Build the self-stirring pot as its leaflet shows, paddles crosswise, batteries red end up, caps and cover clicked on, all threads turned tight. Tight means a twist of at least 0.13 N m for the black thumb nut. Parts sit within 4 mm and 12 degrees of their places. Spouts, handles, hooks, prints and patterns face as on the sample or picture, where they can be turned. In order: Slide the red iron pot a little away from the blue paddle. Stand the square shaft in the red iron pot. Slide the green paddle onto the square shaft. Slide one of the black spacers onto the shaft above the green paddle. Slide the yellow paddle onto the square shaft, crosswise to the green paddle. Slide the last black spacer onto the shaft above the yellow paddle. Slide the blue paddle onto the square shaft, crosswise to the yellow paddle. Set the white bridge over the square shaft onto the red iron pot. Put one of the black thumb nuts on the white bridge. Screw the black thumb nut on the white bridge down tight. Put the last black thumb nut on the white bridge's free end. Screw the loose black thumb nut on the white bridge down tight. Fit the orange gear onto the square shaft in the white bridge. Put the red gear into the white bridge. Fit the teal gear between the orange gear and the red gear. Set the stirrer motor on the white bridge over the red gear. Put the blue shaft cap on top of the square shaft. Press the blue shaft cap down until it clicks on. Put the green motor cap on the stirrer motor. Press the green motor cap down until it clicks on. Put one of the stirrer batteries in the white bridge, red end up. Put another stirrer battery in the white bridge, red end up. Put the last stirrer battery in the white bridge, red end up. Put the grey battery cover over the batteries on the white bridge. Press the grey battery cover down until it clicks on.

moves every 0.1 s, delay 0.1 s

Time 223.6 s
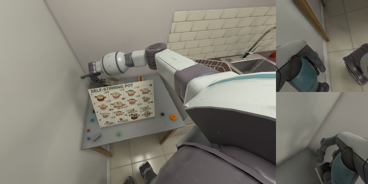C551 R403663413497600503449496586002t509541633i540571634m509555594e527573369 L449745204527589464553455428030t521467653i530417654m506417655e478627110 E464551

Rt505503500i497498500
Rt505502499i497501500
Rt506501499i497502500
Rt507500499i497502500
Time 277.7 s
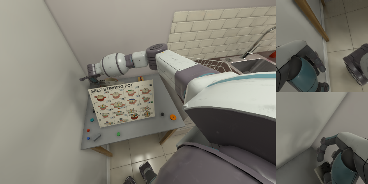C551 R403663408497600503448496585007t508538633i542575635m509556588e528574369 L449745204527589464553455428030t521467653i530417654m506417655e478627110 E464551

Rt506508499i495492498
Rt506506499
Ri498498499
hold
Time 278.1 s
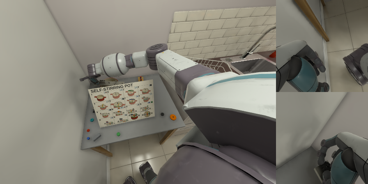C551 R403663408497600503448496585000t512542633i537568633m509556588e528574369 L449745204527589464553455428030t521467653i530417654m506417655e477627111 E464551

hold
Rt503503499
Rt504503499
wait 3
Rt502504498
Rt499501499i501502500
Rt497497500i504506501
Rt496495500i504507501
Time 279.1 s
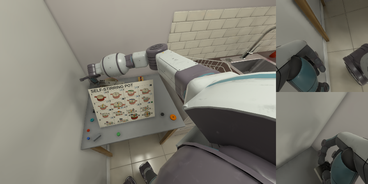C551 R403663407497600503448495585001t512541633i537570633m509556588e528574369 L449745205527589464553455428030t521467653i530417654m506417655e477627111 E464551

Rt501495500i500507501
Rt507496500i494506501
Rt512496500i489505500
Rt512497500i489504500
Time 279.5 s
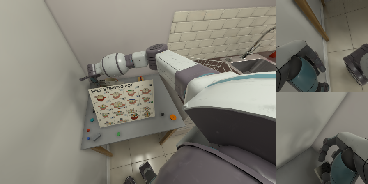C551 R403663408497600503448496585011t515536633i536579635m509556588e528574369 L449745204527589464553455428030t521467653i530417654m506417655e478627110 E464551

Rt498500500i502500500m500500501
Rt500499501i500502501m500499504
Rt503499500i496502500m500499505
Rt505498500
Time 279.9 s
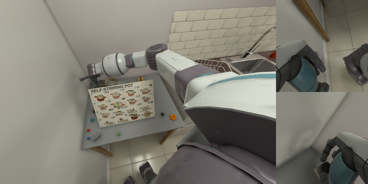C551 R403663408497600503448496585014t520534633i531582636m509555590e528574369 L449745204527589464553455428030t521467653i530417654m506417655e478627110 E464551

R501500501500496500500
R502500503500490500500
R502500504500487499500i499500500
R502500504500486499500e505491503
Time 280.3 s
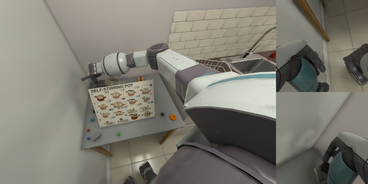C551 R403663408497600503441496580016t524533633i526584635m509555593e529573370 L449745205527589464553455428030t521467653i530417654m506417655e478627111 E464551

R501500503499486500500
R501499504499488500500
R501500503499492500500
hold
